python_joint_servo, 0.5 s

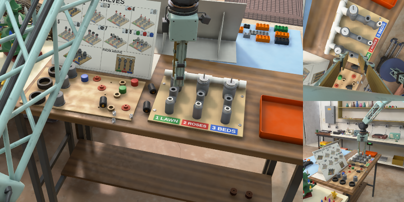R joints 37 48 92 -1 39 64, 714 -513 931, 1 -2 -100, -98 18 -1, 43. Torso joints 177. Base. Camera -273 -190 1662, 75 -18 -63, -21 -98 3
arm.servo_j([0.640, 0.845, 1.605, -0.015, 0.678, 1.124])
arm.gripper.move(0.043)
torso.move(0.177)
base.move(0.000, 0.000, 0.000)

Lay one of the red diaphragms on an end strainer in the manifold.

arm.servo_j([0.520, 0.821, 1.764, -0.002, 0.555, 1.234])
